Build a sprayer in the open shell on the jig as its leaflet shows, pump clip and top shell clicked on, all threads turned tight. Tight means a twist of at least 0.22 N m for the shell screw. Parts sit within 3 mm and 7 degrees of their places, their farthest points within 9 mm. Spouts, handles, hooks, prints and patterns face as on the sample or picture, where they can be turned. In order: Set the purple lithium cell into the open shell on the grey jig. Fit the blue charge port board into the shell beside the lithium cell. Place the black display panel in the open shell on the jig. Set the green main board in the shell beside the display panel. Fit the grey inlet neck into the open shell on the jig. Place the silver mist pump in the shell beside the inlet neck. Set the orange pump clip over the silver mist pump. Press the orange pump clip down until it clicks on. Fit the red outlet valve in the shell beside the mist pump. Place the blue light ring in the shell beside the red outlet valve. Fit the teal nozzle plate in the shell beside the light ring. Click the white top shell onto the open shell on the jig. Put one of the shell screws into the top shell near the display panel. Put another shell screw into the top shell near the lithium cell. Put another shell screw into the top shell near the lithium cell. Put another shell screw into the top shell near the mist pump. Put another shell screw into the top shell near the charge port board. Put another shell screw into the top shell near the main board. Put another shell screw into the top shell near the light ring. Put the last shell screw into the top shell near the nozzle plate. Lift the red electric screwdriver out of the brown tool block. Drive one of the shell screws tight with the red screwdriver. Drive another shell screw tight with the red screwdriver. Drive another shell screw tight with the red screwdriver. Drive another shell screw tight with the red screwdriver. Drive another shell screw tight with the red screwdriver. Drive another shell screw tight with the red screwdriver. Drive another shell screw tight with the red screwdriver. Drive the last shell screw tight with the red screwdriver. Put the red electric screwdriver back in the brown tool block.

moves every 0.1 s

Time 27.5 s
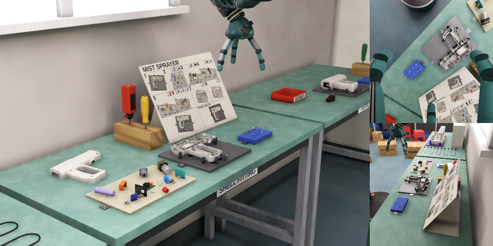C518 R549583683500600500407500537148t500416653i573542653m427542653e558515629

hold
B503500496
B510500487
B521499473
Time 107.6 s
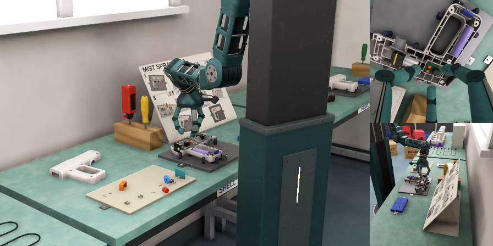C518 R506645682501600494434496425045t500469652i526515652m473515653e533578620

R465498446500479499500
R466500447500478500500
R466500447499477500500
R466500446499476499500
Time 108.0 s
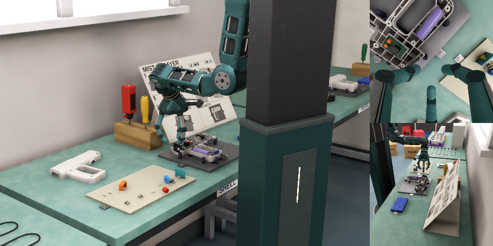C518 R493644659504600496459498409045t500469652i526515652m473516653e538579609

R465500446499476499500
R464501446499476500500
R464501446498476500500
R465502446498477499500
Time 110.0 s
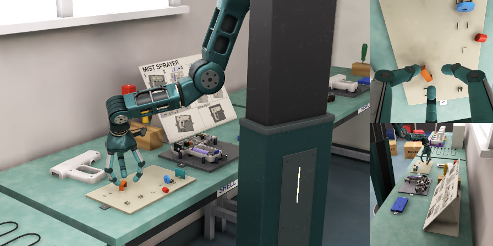C518 R459657603511599498528495404045t500469652i526515652m473516653e519576600

R499510500
R500505500
hold
hold
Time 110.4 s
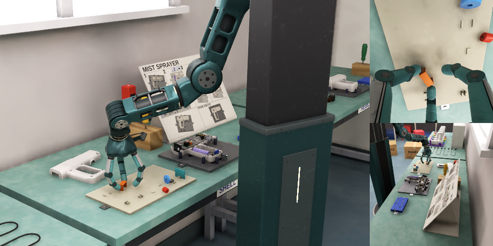C518 R459659603510599498528495404045t500469652i526515652m473516653e518575599

hold
Rt500505500i496498500m505497500
hold
Rt500505500i496498500m505497500
Rt500502500i496497500m502499500
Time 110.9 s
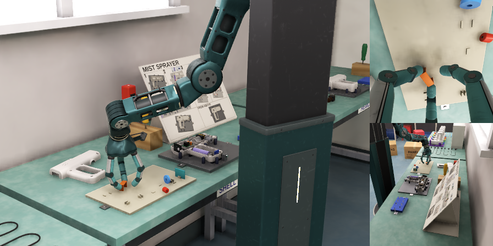C518 R459659603510599498528495404036t500474653i522513652m477513653e518575599

Rt500503499i497498499m504497498
Rt500506497i494496497m509495496
Rt500509496i491495495m512493494
Rm511494495
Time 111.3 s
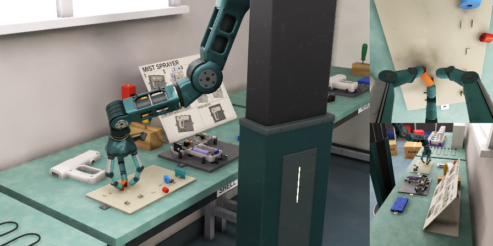C518 R459659603510599498528495404028t500475652i514508649m478513652e518575599

R500497500t500509497m511493495
R500492500i498499500m511494496
R501483501500503500500
R502472503500507501500
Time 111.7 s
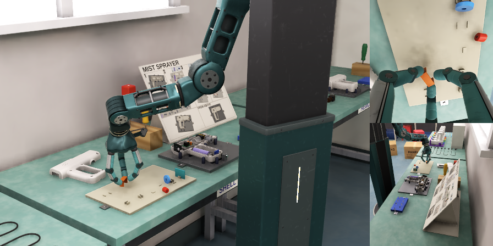C518 R459654604510599498525495403026t500475652i512507648m478513652e519576600

R508467514501512501500
R518470529501518501500
R526478543501524501500
R531487550501529501500
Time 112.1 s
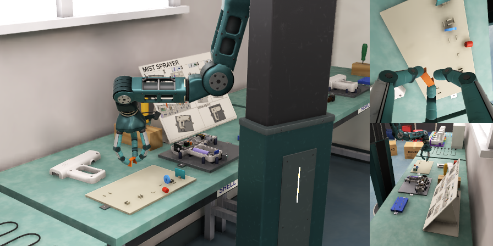C518 R467643617507600496498496400026t500475652i511507648m478513652e527578603

R533494552502532501500
R533498552502535501500
R533499552502537500500
R532500552501538500500
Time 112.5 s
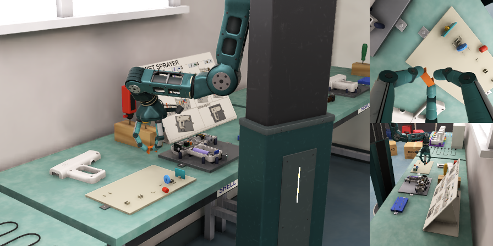C518 R480642638503600495451497413026t500475652i511507648m478513652e532579607

R532500553501538501500
R533501553500538501500
R533500553500538500500
R533500553500538500500
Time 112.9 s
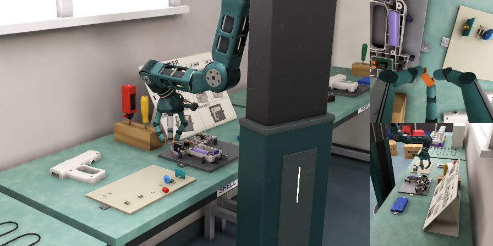C518 R492642659499600493413495451026t500475652i511507648m478513652e531578614

R532500554500536500500
R532501554499533500500
R532501553498530500500
R532501551499526500500
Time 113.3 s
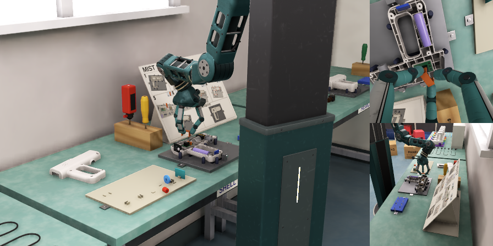C518 R505643681494600492400494495026t500475652i511507648m478513652e527575628

R527505543499521499500
R519512531499515499500
R511515518500509500500
R505513507
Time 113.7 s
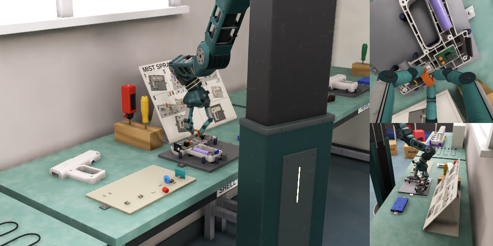C518 R512647693493599492401494514026t500475652i511507648m478513652e526568643

R501508500
hold
hold
hold
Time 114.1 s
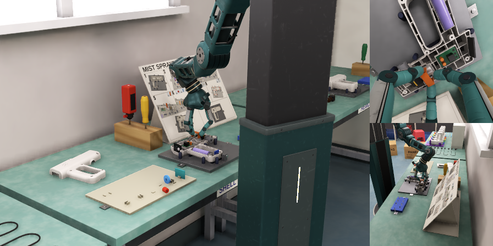C518 R512649693493600493401494514026t500475652i511507648m478513652e526568644

R500502501
R500505501501500499500
R500506500
R500505500501499500500
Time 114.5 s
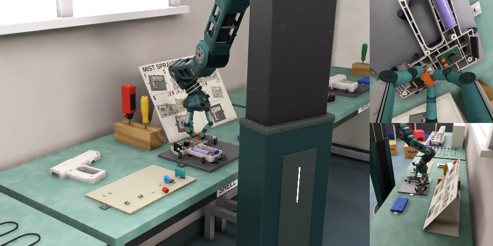C518 R512651693494600494401495514026t500475652i511507648m478513652e525568644

R501504500
R501503500
R500503500
R500503500
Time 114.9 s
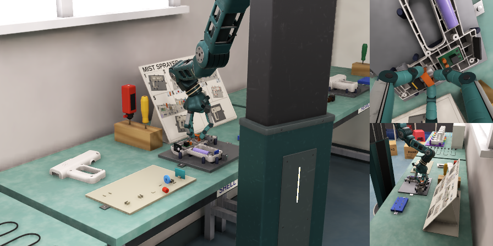C518 R512652693494600494401495513026t500475652i511507648m478513652e525568644

R500503500
R500503500
hold
hold
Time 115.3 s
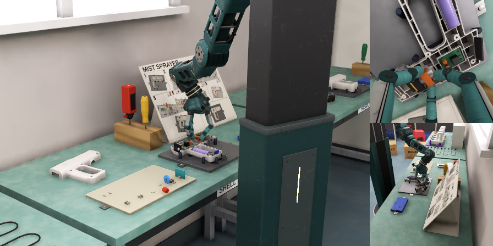C518 R512653693494600494401495513026t500475652i511507648m478513652e525567645

hold
Rt500504499m506497498
Rt500501500m501500500
Rt500499500i501501500m499500500
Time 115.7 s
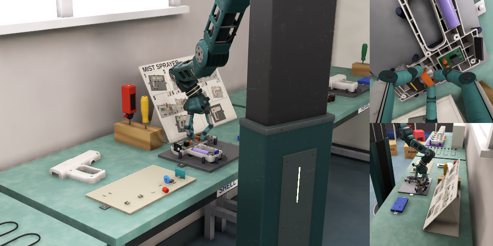C518 R512653693494600494401495513027t500474652i511507648m477513653e525567645

Rt500499499i502501500m499501499
Rt500498499i503502500m498501499
Rt500497500m498501500
Ri502501500m498501500
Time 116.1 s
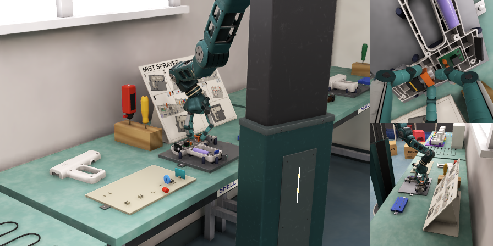C518 R512653693494600494401495513033t500471652i514508648m475514652e525567645

Rt500499500i506503501
R500498500i508505503
R500495500i508505503
R500492500t500500501i506503503
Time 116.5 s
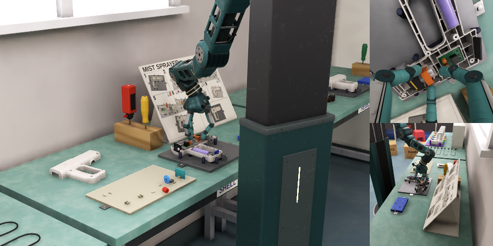C518 R512652693494600494401495513040t500471652i522513651m474515652e525567644

R500489500i504502502
R500490499
R500494499
hold
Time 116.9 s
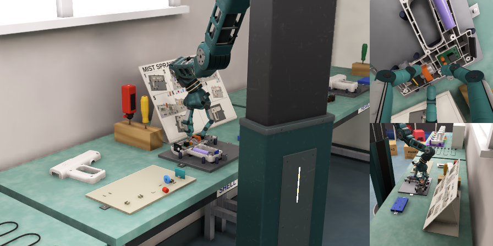C518 R512648693494600494401495513042t500471653i525514652m474515652e526569643

hold
R500501501502501498500t500504500i498499500m502499501
R500501501503501496500t500509500i493496500m506496501
R500501500504500496500t500513500i490494500m510494500
R500501500504500496500t500508500i490494500m511493500
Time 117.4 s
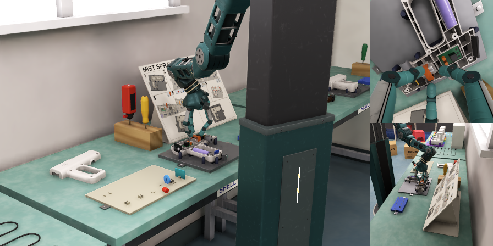C518 R512649693498600498401498513028t500479653i519511653m479512653e525569642

R500502500t500506500i495497500m505497500
Rt500501499m503499499
R500502501t500505498i495497497m505497497
R500502500t500501500i498499500m502499500
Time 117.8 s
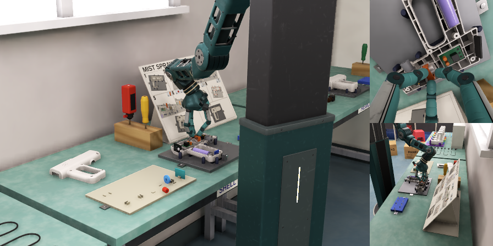C518 R512649693500600500401500514014t500485652i513508652m486508652e525569641

R500503500t500502499i497498499m503498499
R500504500t500505498i494497497m506497497
R500505500t500499501i501500501m500500501
R500506500t500497501i502501501m498501501
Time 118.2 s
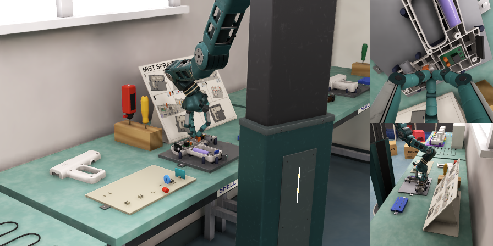C518 R512650694500600500401500514004t500490650i509505650m491505650e524568642

R499507500t500499500i498499499m501499500
R500509499t500503499i492496496m505497498
R500510499i492495496m505497498
R500511499t500502500i493496496m504498498
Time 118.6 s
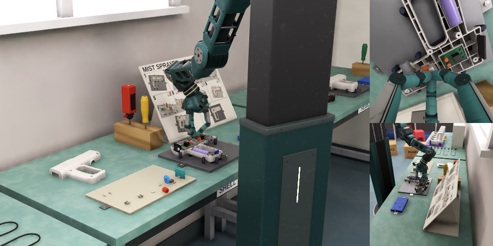C518 R513651694500600501401500514000t500492648i507504650m494504649e524568643

R499511499i495497497
R499512499t500500501i496498498m503499499
R499512499499500500500
Rt500501501i494497497m504498499
